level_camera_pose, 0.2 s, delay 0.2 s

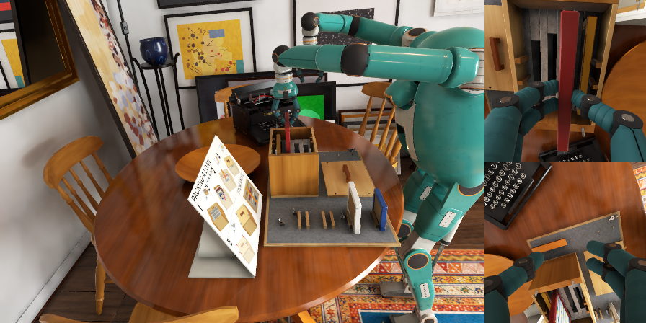R 260 397 1547, 1 100 1, 94 0 -35, 50, tips 0 -34 145, 12 33 147, -12 33 147. L 126 471 1267, 3 100 0, -99 3 10, 10, tips 0 14 144, 12 -13 146, -12 -13 146. Base. Camera 736, -4 44 89, 100 9 0
R565599637501600501594500465050t500500500i500500500m500500500 L532618567503600500401503510010t500500500i500500500m500500500 B500500500

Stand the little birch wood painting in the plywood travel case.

Rt500499500 L531620567503600500401503510000t500481490i500516493m500517492
